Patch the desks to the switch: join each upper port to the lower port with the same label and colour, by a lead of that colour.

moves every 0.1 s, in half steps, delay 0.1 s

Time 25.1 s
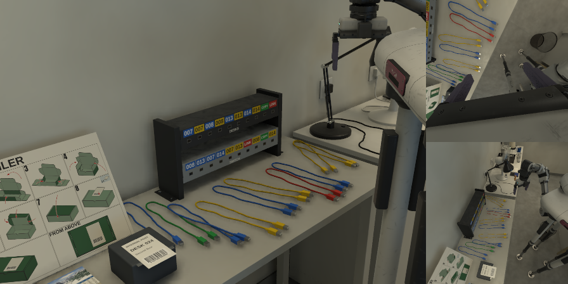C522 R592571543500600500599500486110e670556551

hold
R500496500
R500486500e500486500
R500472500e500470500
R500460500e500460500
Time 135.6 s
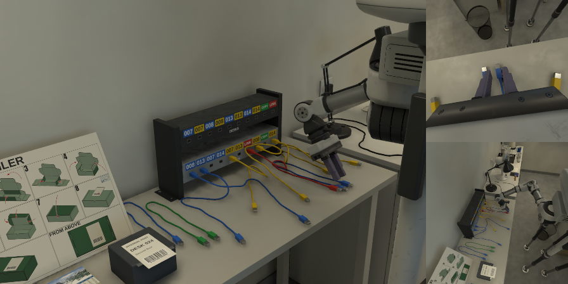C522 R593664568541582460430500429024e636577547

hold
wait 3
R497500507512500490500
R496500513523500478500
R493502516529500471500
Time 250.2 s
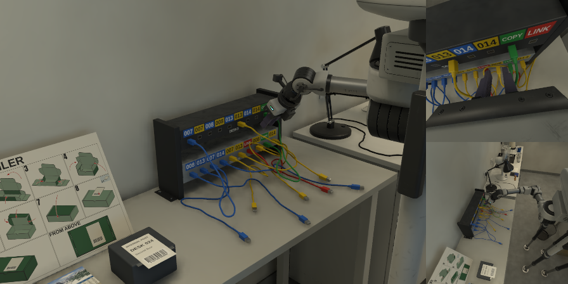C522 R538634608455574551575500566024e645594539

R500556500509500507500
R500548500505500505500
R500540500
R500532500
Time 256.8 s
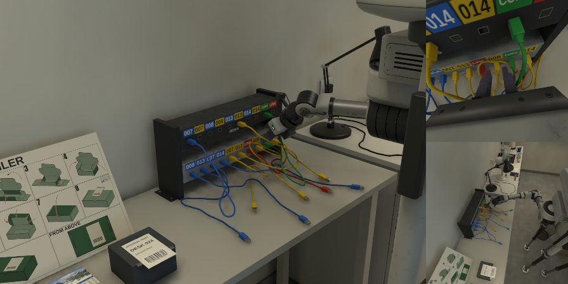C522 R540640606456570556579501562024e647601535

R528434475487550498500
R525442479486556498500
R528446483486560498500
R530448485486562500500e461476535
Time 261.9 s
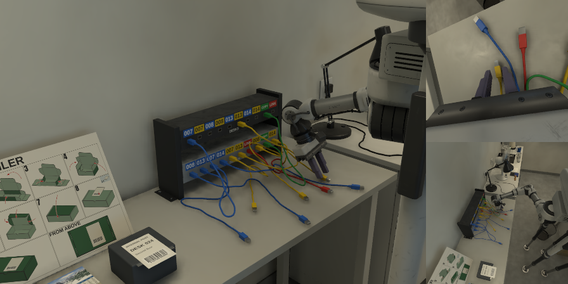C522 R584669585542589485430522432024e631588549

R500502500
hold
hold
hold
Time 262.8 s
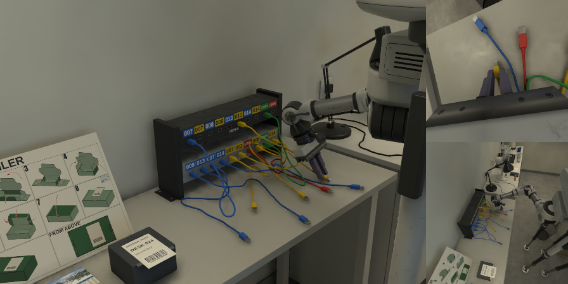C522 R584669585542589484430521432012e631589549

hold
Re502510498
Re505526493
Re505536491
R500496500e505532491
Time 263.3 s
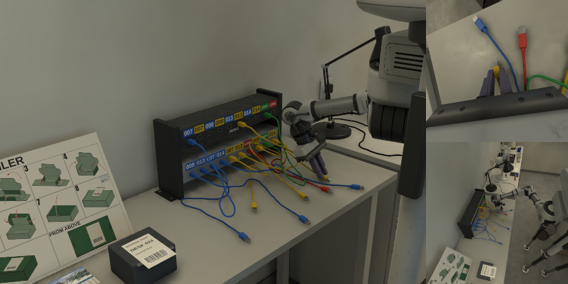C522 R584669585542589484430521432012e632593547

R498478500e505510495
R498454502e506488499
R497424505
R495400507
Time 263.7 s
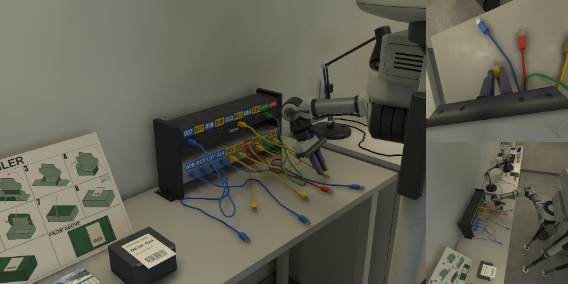C522 R583662586542589484430521432012e633591547

R493386509
R492384510500500502500
R490394510506500511500e513458496
R490412510512502524500
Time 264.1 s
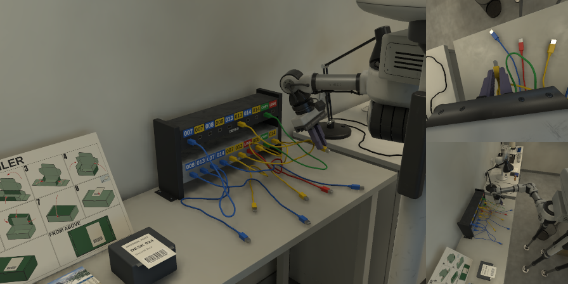C522 R582638588541590486430521432012e634580548

R493436509517506538500
R495456509520508547500
R495468507521512553500
R495470505520514555500
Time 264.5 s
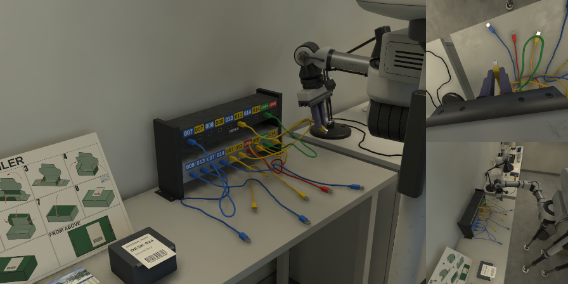C522 R580625590512599497422508437012e648582538

R493470505520516555500
R493468507518518556500
R493468507518522556500
R491470508516524556500
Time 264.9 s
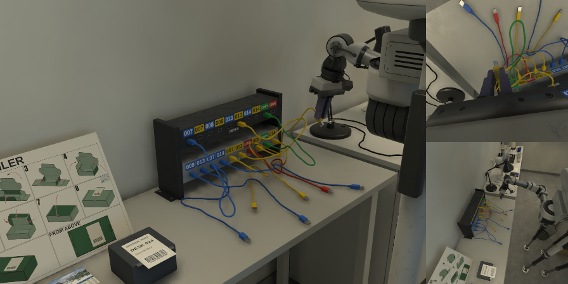C522 R579618591472595513417482447012e659595525

R489472506515524554500
R489474506514524554500e502598441
R487476506512526557500e491604439
R485478505508526557500e479602439
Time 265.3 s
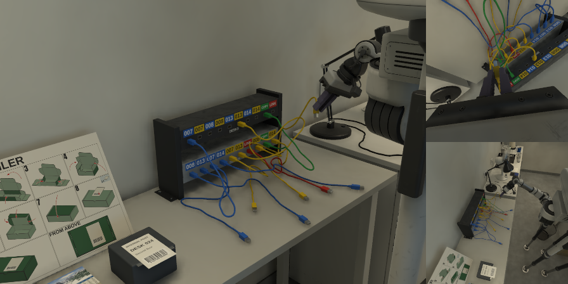C522 R576612592440574531422453459012e660616511

R482482503506526556500
R480486503505528554500
R478490504503530554500
R476492504499530555500
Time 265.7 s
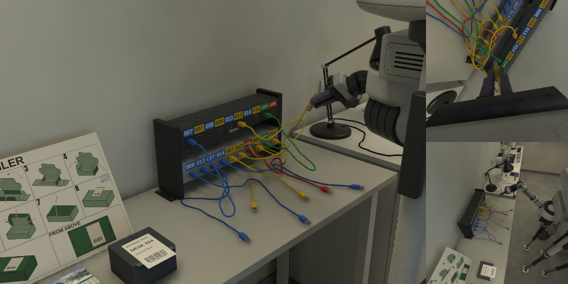C522 R572608593423539550443422473012e651637498

R474496502497532553500
R474500502495534552500
R472500501492536548500
R472502501491534544500
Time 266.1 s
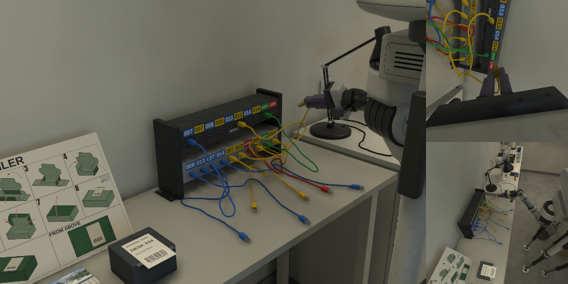C522 R567607594426514566469406485012e628657486

R478502502494528534500
R484504501494520521500
R486504500493518516500
R484504501495518515500e365518481
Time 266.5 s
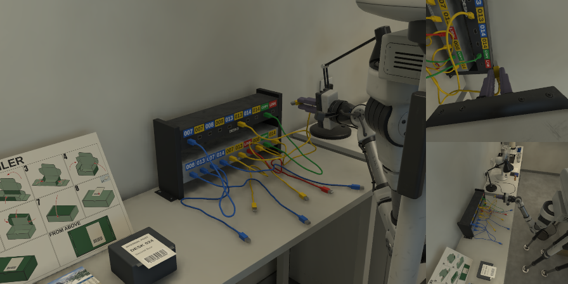C522 R563607594439502579489401494012e603665479

R482502501495520515500e322506478
R480504501495524515500
R478510502493526516500
R478512502492528514500
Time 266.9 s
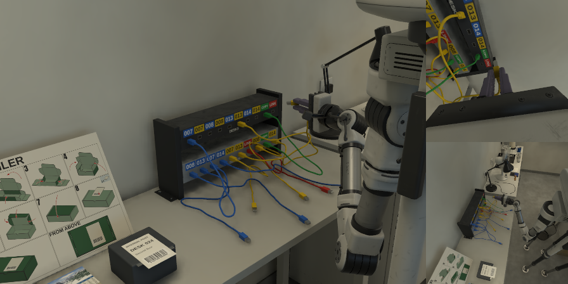C522 R559608594452499588501400499012e567663473

R482510501493524509500
R486510500495520505500
R490508502496518503500
R488508502498516502500e443470473
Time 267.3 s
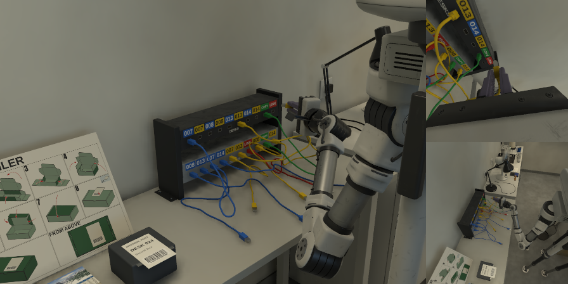C522 R556610595468500595507400503012e550657465

R488510502498516502500e404442474
R488510500496516503500e362398475
R486510502498522500500e350362475
R483514505499530496500e375358471
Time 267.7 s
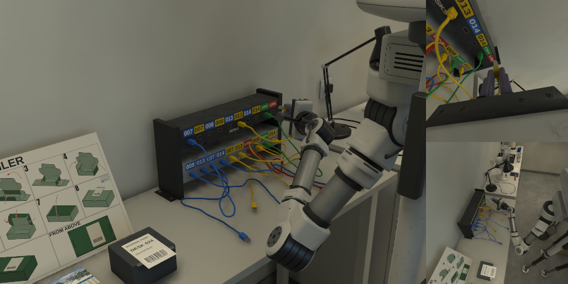C522 R554612595480502598509401504012e525638460

R481518505499534496500e413380466
R477526506499538494500e451418466
R473534509502544489500e478456469
R468540512504540487500e495486483
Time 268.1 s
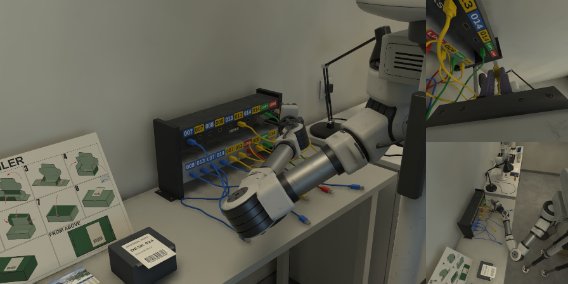C522 R550617597507502600506400502012e512619453

R466546516503526491500e506510501
R469540522501514496500
R474526527
R478514526
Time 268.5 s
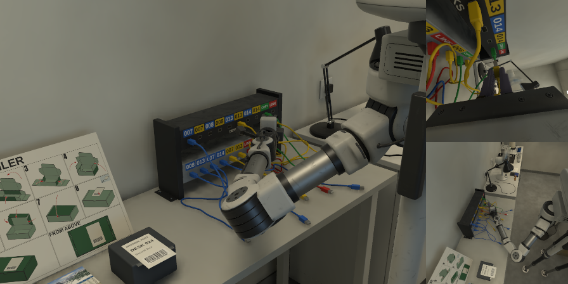C522 R543626601524500597500400500012e514623455

R481506521
R486500515
R492498510
R495500505
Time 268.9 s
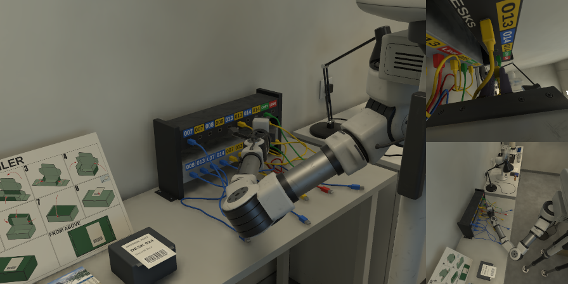C522 R539627605524500597500400500012e514623458

hold
hold
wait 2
R501498504
R501494508
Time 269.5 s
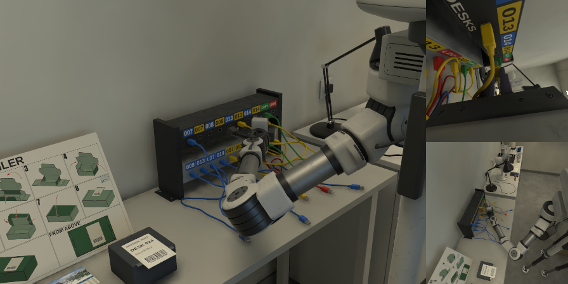C522 R539627606524500597500400500012e514623459

R500494512
R498494514
R496494513
hold
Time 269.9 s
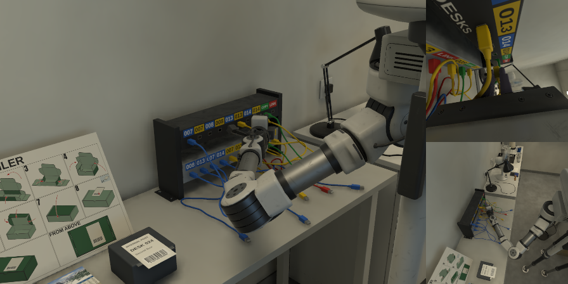C522 R538626608524500597500400500012e513622461

R498500502
hold
hold
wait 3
R498500502
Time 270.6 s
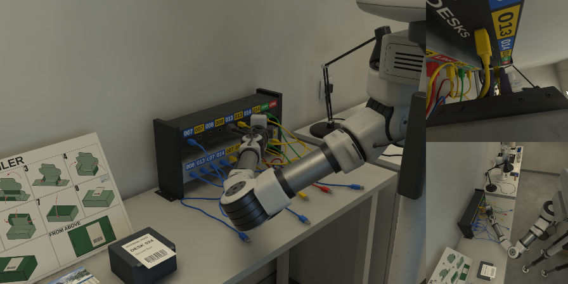C522 R538626609524500597500400500012e513622462

R495500505500500502500
R495500505
R497500505
R497500505
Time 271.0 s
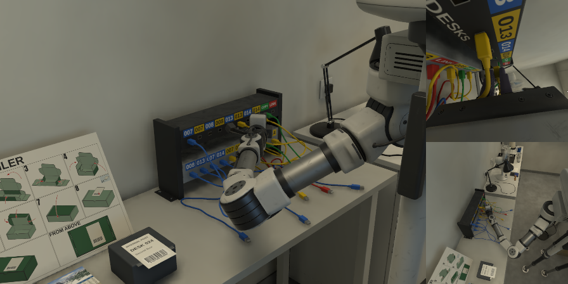C522 R537626610524500597501400499012e513622463

R495500505
R493498505
R493498507
R493500509
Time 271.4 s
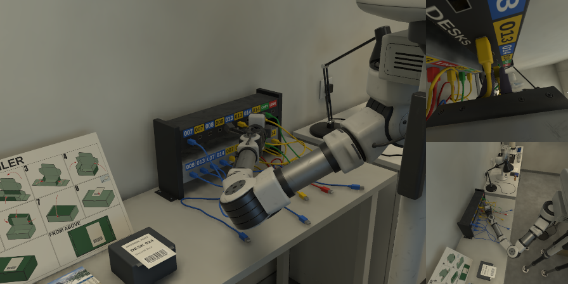C522 R536626611524500597501400499012e513622464

R493500509
R493498505
hold
hold
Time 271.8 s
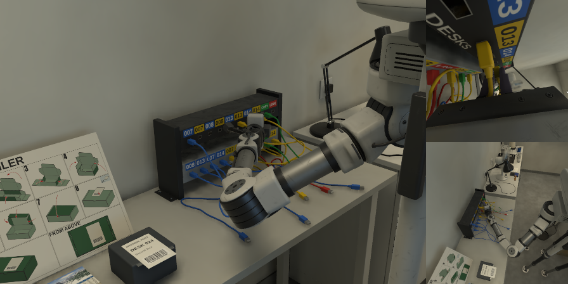C522 R536626612524500597501400499012e513622464

R488500512
R481498520
R479498522
R476500524
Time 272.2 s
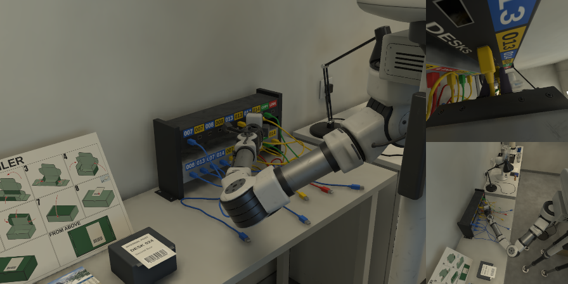C522 R535626613525499597501400499012e513622466

R475500523
hold
hold
hold
R488500510
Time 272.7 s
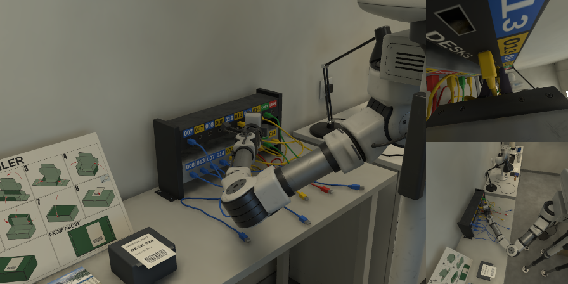C522 R534626613525499597501400499012e513623466

R494500503
R498500498
R500500498e498496498
R500500498e498496498
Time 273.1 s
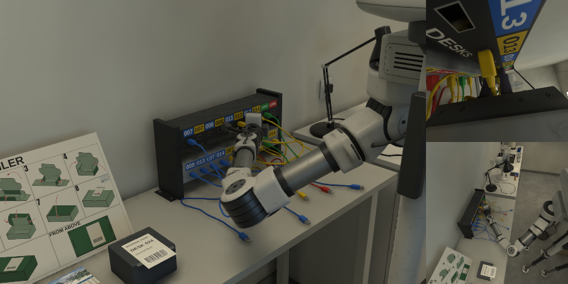C522 R534626613524499597501400499012e513623466

Re498496498
hold
hold
R499500496498502500512
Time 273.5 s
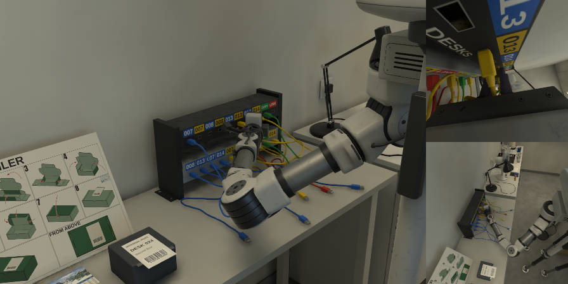C522 R534626613523499597501400499012e513623466

hold
hold
hold
hold
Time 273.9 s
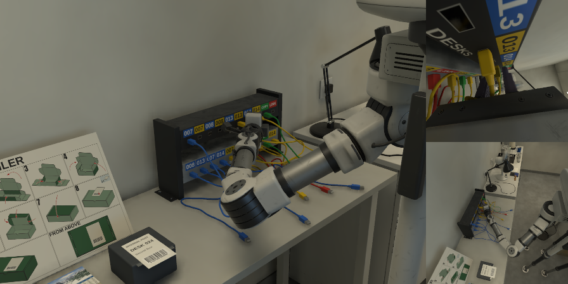C522 R534626613524500597501400499024e513622465

hold
R500500502
hold
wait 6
Re504506501
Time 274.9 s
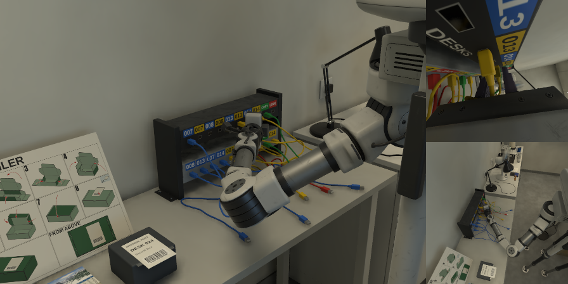C522 R534626613524500597501400500024e513622465

hold
Re506512501
Re508514501
Re510516500
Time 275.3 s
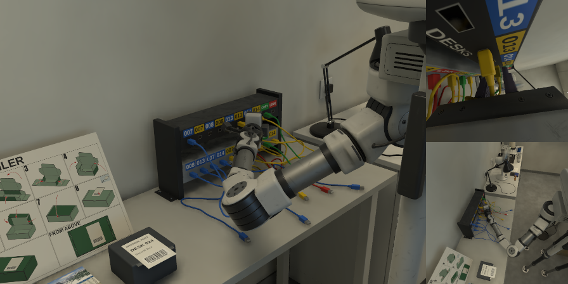C522 R534626613524500597501400499024e514625465

Re512520500
Re516524501
Re520530501
Re527538503
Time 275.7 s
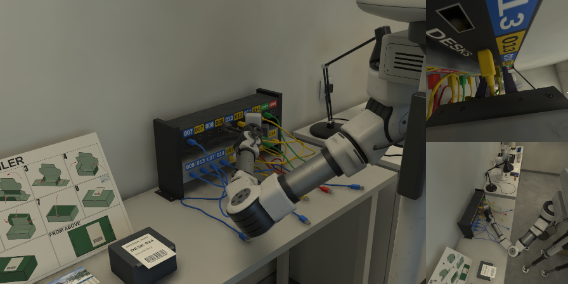C522 R534626613524500597501400499024e517629465

R502500502e535546504
Re546552508
Re553558511
R502502498e553554511
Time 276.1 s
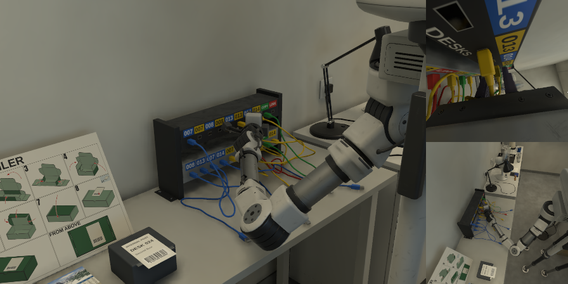C522 R534625613524500597501400499024e527640466

R499498484e536532496
R500486467e516512475
R509464446e502498453
R518442428e500492439
